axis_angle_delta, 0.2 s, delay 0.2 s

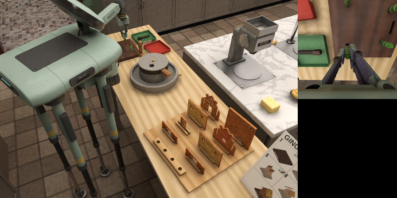R 712 389 97, 0 -1 -100, -92 40 0, 12. Base. Camera -392 -930 1045, 51 51 -69, 67 -74 -5

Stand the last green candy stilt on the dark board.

position: 0.0 -0.1 -1.3; rotation: 0.85 0.52 0.07 0.4; gripper: 0.7
base: 0.0 0.0 0.0
